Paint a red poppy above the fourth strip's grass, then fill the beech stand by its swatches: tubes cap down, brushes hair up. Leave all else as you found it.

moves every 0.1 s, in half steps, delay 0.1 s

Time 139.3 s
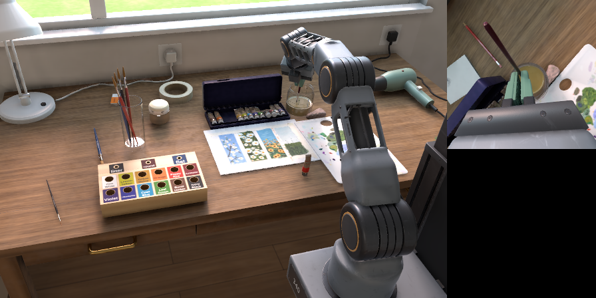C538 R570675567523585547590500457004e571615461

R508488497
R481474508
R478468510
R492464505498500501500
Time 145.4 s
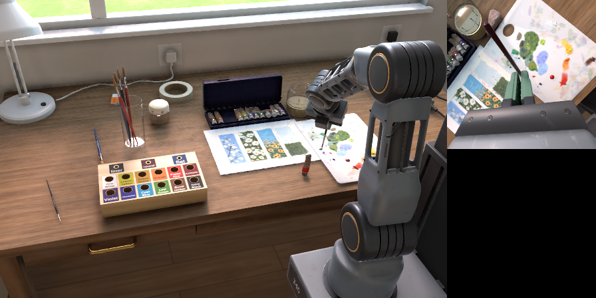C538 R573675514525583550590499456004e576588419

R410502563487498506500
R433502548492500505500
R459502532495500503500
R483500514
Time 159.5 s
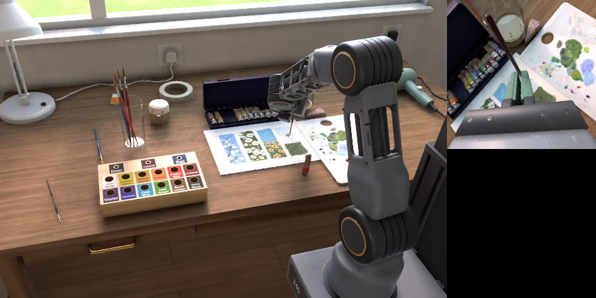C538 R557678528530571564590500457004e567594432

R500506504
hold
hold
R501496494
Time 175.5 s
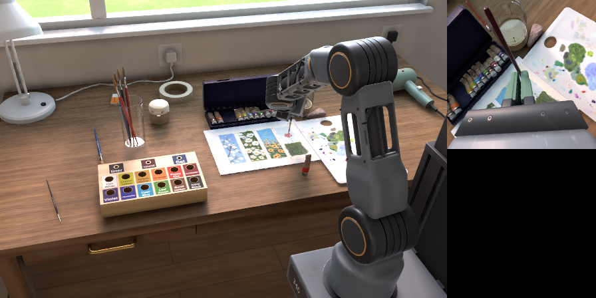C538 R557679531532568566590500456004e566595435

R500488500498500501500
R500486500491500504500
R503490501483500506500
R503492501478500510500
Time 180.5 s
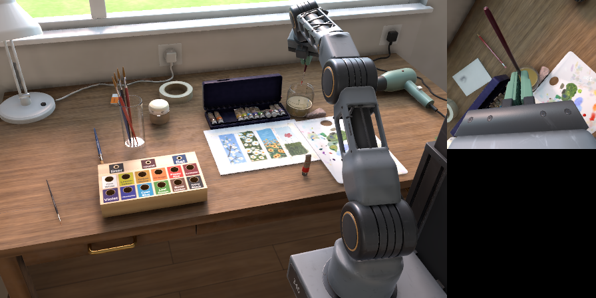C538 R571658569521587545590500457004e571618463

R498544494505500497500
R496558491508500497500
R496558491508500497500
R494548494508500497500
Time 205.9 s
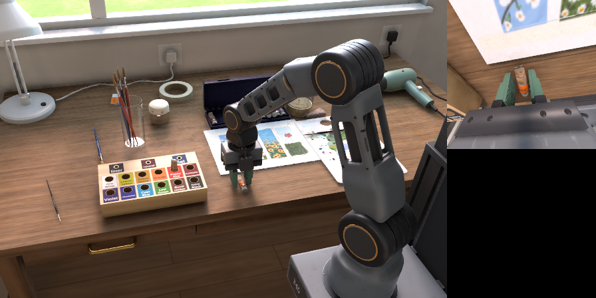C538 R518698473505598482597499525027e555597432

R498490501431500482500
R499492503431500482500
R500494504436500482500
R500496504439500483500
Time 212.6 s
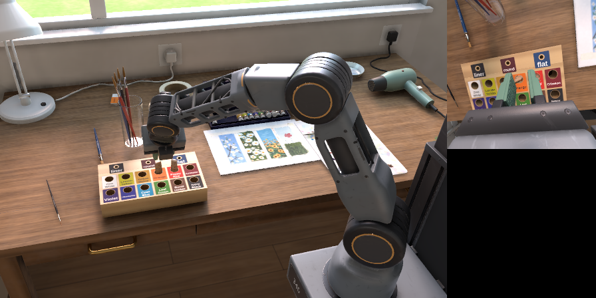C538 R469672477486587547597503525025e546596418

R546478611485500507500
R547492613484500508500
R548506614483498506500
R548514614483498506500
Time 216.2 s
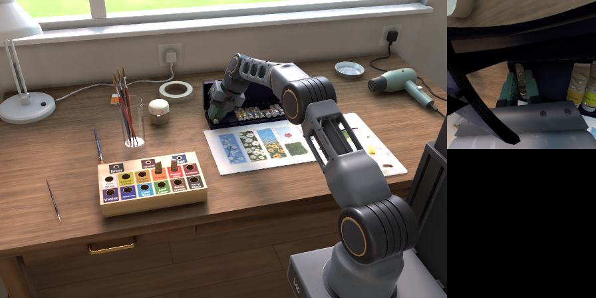C538 R500696548457590510589540522017e553632467

R514498503500500500510
R508500502
R503500501
hold
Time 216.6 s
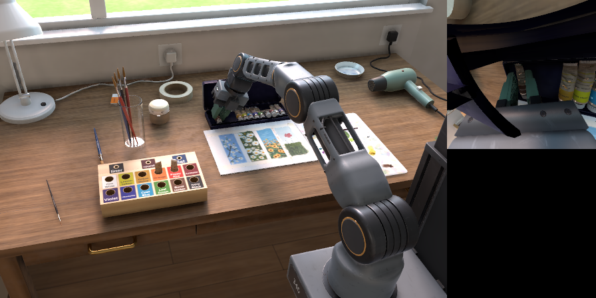C538 R502696548457590510589540522017e554632467

hold
hold
R498502501502500489500
R498504504509498470500
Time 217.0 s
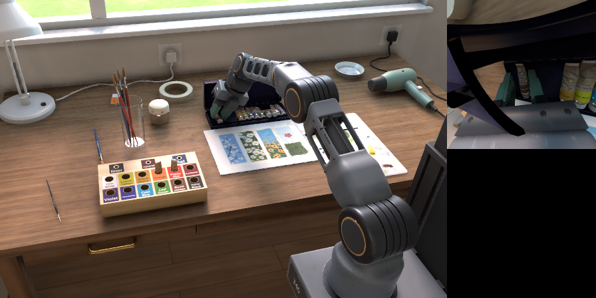C538 R502696549459591511590538522027e553632467

R496504505512498456500
R498504504513500454500
R499506503511502462500
R500506500508500471500
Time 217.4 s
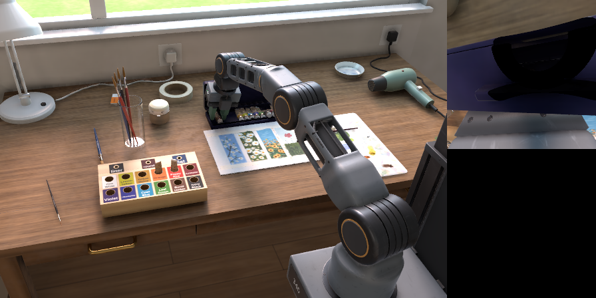C538 R502697549488598518597508525027e546637465

R500506500505500482484
hold
R500500500
hold
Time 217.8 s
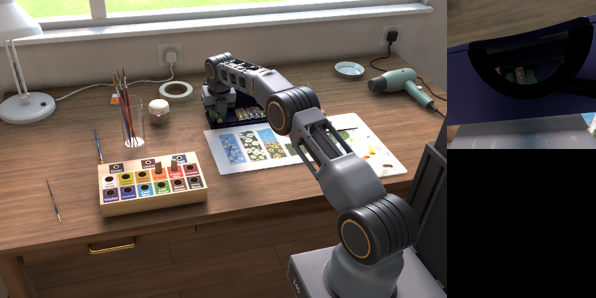C538 R502698549495598521597499525017e544639465

hold
hold
R500500500500500500493
R500500500500500500504
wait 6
R500488500500500500490
R501476497
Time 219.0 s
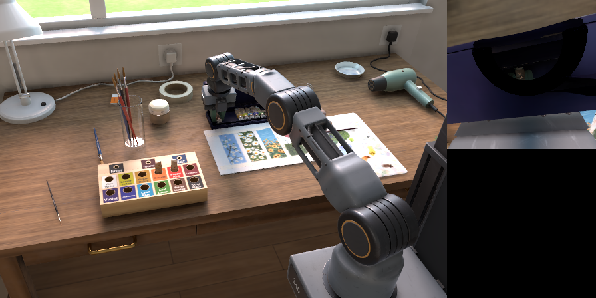C538 R502698549495598520597500525017e544638465

R504464481
R508460461
R513462432
R518474407
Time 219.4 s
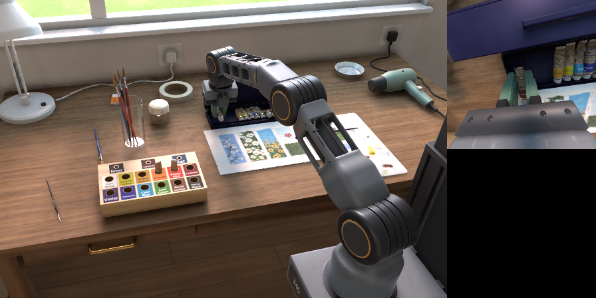C538 R503690542495598521597500525017e547624459

R524484389
R526492386
R526498381
R526502378
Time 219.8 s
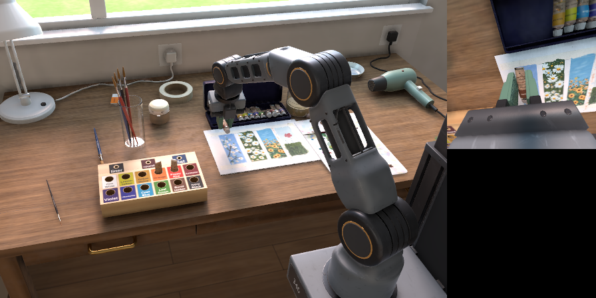C538 R508688518495598521597500525017e553604442

R526506381
R527510383
R527518383
R525526384
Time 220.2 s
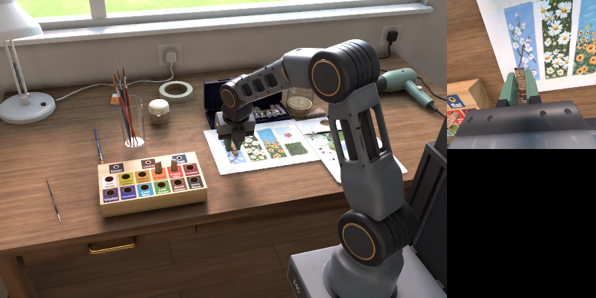C538 R513690493495598521597500525017e559593427

R520532399
R516534418
R511532447
R507526474499500498510
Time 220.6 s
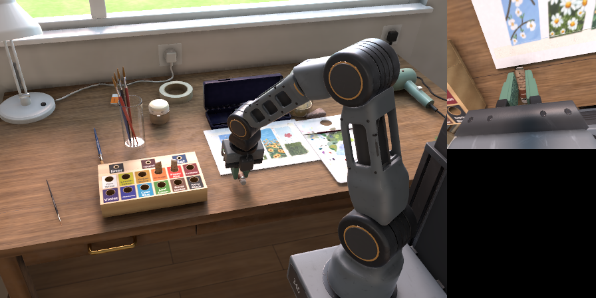C538 R517697475495598521597500525017e562590420

R502516492
hold
hold
R500500500
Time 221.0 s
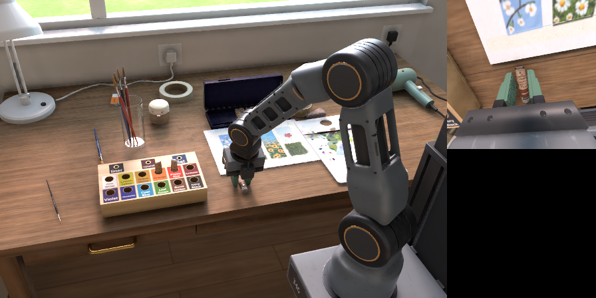C538 R517699474496598520597499525027e561591420

hold
R500500500498500501500
R502500499486500497500
R501500494471500492500
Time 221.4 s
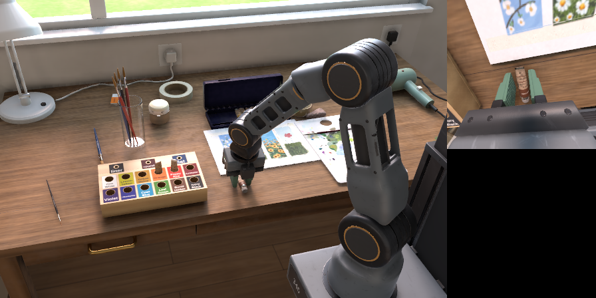C538 R517699474496598517597499525027e561591421

R501500494454500487500
R500496493440500484500
R500492496433500484500
R499490498433500484500
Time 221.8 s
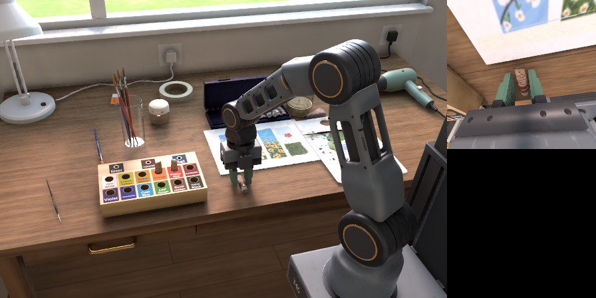C538 R517698473506597478597499525027e555597432

R499490503431500482500
R500492504433500481500
R500494504434500483500
R499496506439500483500
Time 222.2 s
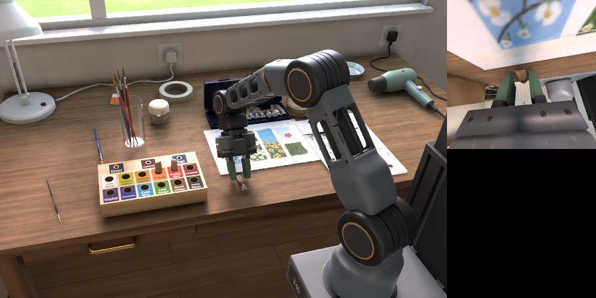C538 R517696473517574435597500525027e548611448

R498496504451500487500
R499498503467500490500
R502500499482500495500
hold
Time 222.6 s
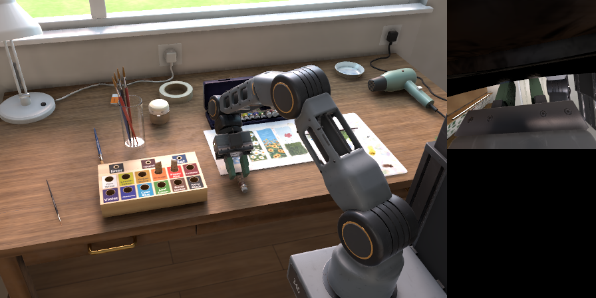C538 R517696474522553418597500526027e544622456

R500500500
hold
R500500500500500500473
hold
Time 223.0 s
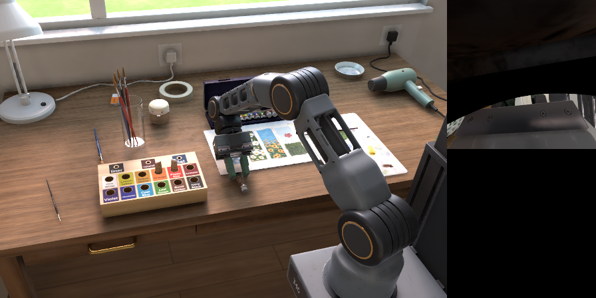C538 R517696474522553418597500526027e544622456

hold
hold
hold
hold
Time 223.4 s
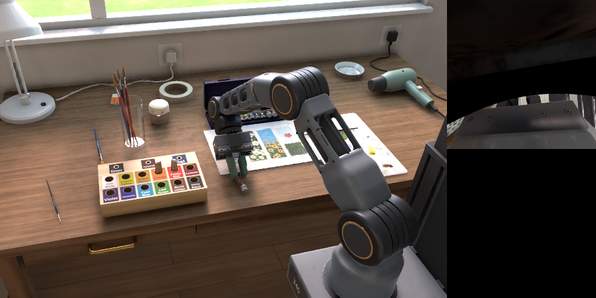C538 R517696474522553418597500526015e544622456

hold
R500492500506500501500
R502482499514500503500
R497466495528500506500
R489454490540500510500
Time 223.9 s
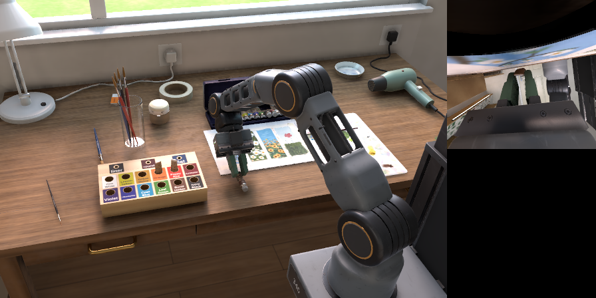C538 R517692474520561424597499525015e546616452

R472444482551500512500
R456444476557500515500
R442450473560500516500
R437456472563500516500
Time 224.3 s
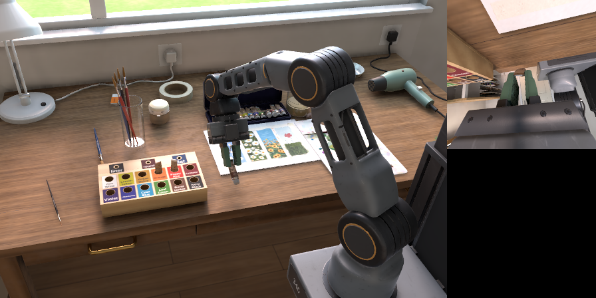C538 R509681469513588454597499525015e551599434

R435464473564500518500
R434466471564500518500
R434468471563500516500
R435470473565500515500
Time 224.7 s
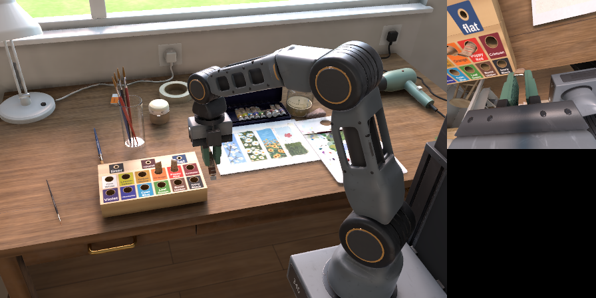C538 R495673463501600499597499525015e557591417

R435478473566500517500
R435484473564498518500
R444498476553498516500
R458514482541500512500
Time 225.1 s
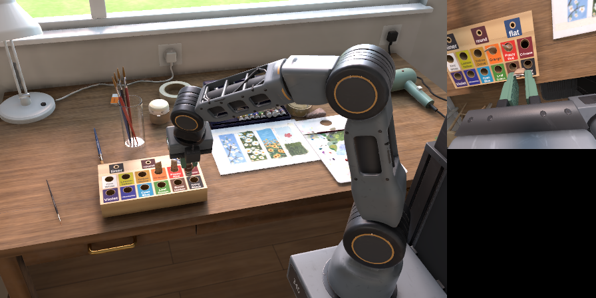C538 R482670457490590542597499525015e558589409

R476526489523500506500
R491526494
R500516500
R501506502500500500500
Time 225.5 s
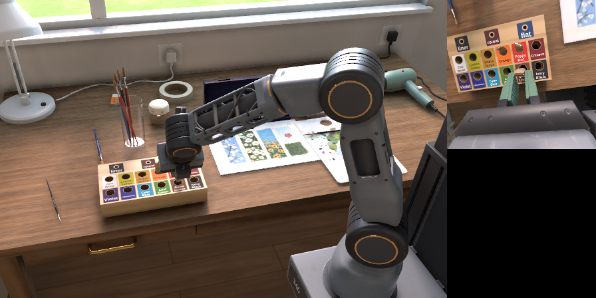C538 R478675456487585551597500525015e555590408

R501502502
hold
hold
R499504503
R499510506
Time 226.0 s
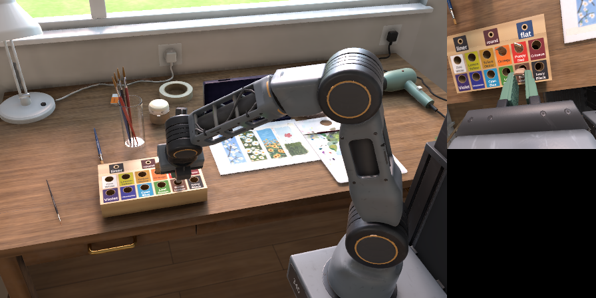C538 R478675456487585551597500525015e555590408

R499512510
R499510513
R499508510
R499508503
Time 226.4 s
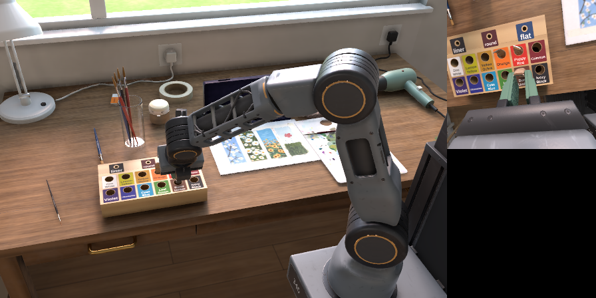C538 R478678458487585551597500525015e553591409

R499514498
R501522497
R501522497
R502520499
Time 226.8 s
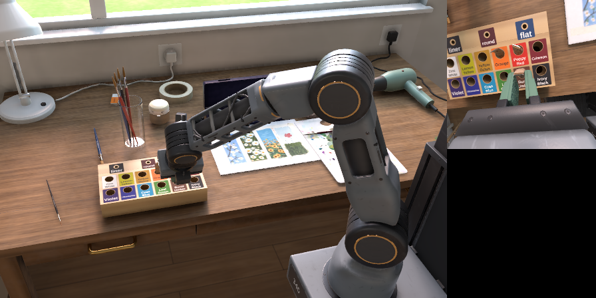C538 R478681458487585551597500525015e551592410

R498524501500500500500
R500520500
R500514500
hold
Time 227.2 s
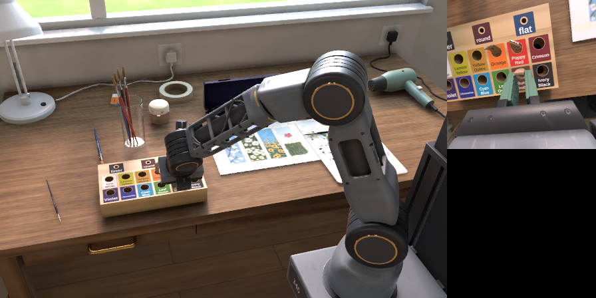C538 R478685458487585551597500525015e549593410

hold
R500498500500500500510
hold
hold
R500500500
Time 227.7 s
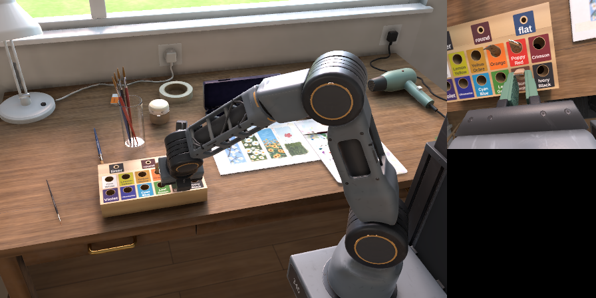C538 R478685458487585551597500525017e549593410

hold
hold
hold
R500486500
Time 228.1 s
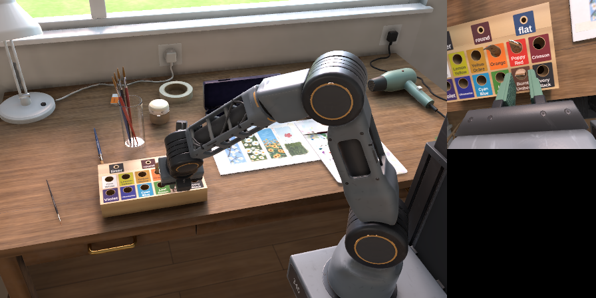C538 R478685458487585551597500525025e549593410

R500468500
R503442508499500498500
R508420519497500495497
R517410537495502492500
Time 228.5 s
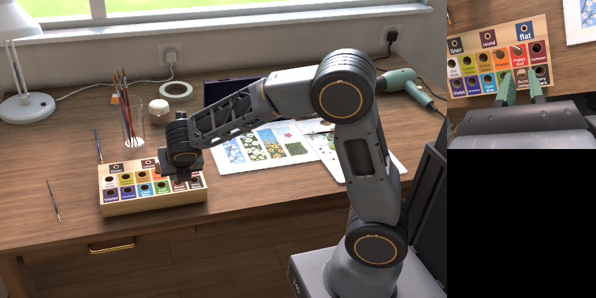C538 R479674460488585551597498525025e555590409

R525414553492502488500
R533438574492502488500
R539466589493502490500
R544492600495502492500
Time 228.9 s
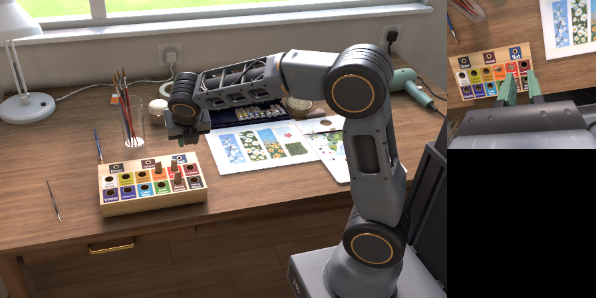C538 R486660474495589546597493524022e558590412

R545506607495502492500
R546510608496502493500
R546512611496502493500
R546512611496502493500
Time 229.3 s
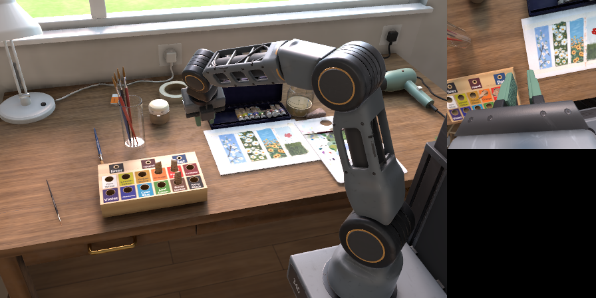C538 R495662497501591542597488523022e556593422

R546514611496502493500
R547512610497502495500
R546512608497502495500
R547512610497502492500
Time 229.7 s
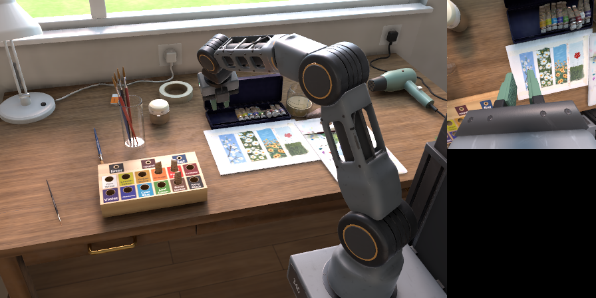C538 R505665520505592539596485522022e553599435

R545516609497502492500
R542528602496502493500
R539546589495502492500
R531568573493504490500
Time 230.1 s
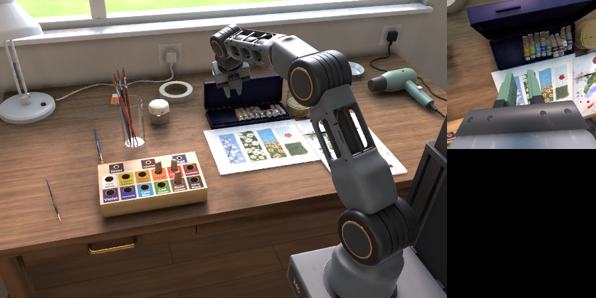C538 R515670541511593535596481522022e551612451

R525582557495504489500
R518572539496504491500
R511550524496502493500
R503524512
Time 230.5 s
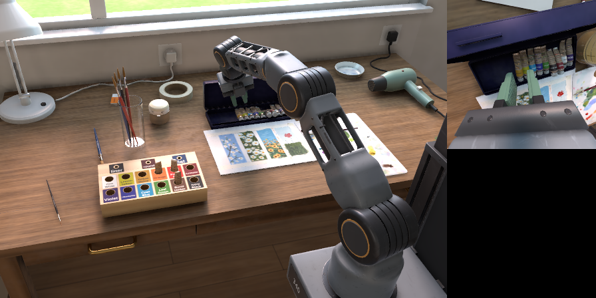C538 R519684551518594530595475520022e548626461

hold
hold
hold
R498510501503500493500
R497522502505500485500
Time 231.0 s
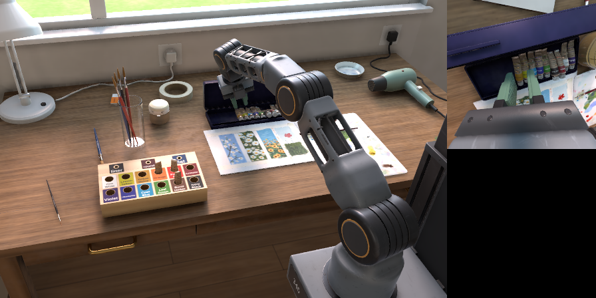C538 R519686551519593531594475521022e548627462

R494536502505500478500
R497540502505500475500
R497536502504500483500
R498528501
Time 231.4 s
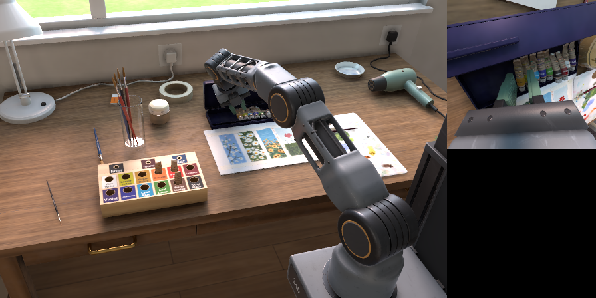C538 R518693552532588534589460520022e543634463

R500516500
R502508499500500500492
hold
hold
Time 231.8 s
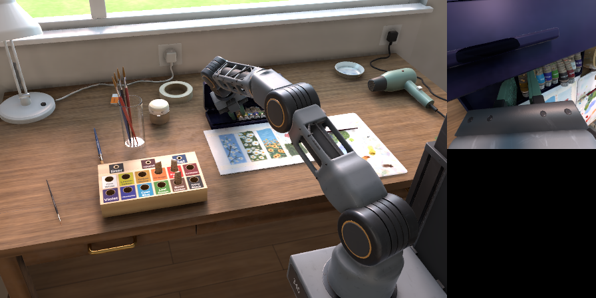C538 R518696552533588534589459519022e543635463

hold
hold
hold
hold
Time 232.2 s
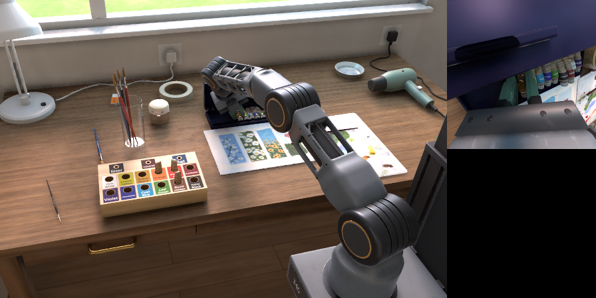C538 R518696552533588534589459519017e543635463

R494498499
R489496498
R482496495
R480500494500500500510
R485500495
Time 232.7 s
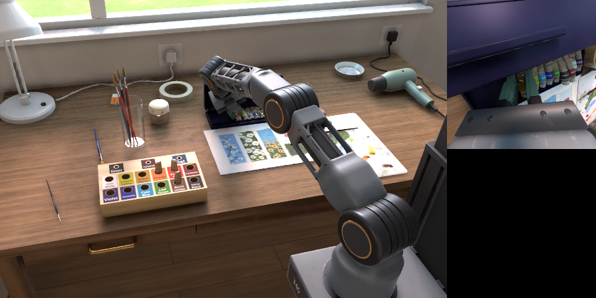C538 R516696551533588534589459519017e542637463

hold
R500498500
hold
hold
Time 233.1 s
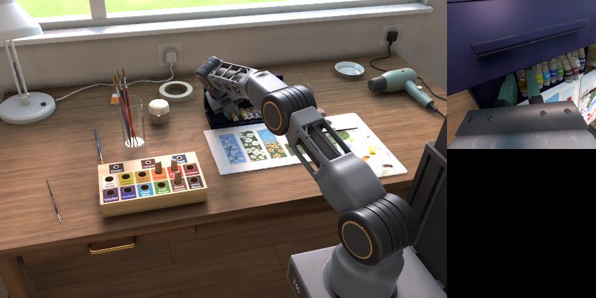C538 R514696551533588534589459519027e541637463

R500500500499500503500
R500502504494502520500
R502504506487502539500
R503506505484502546500
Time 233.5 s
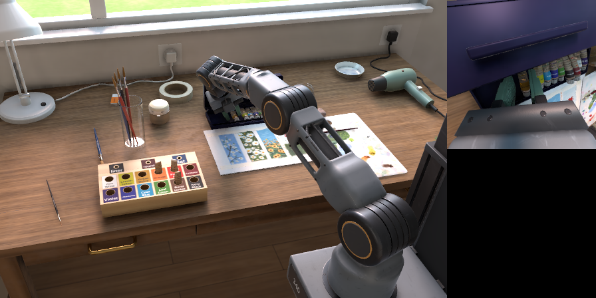C538 R514696551525592531593468520027e544635464

R501508502485502543500
R500510500488500534500
R502508499491500523484
R500504500
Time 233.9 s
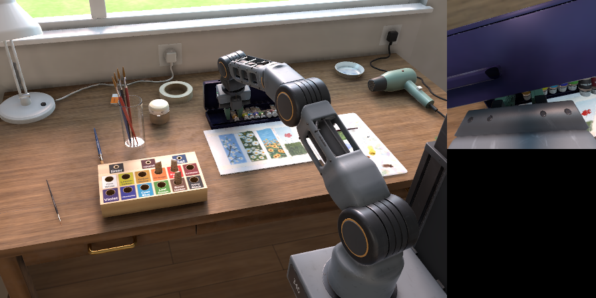C538 R514698552499598522598496521027e550632465

R501502502498500504500
R500500500
hold
hold
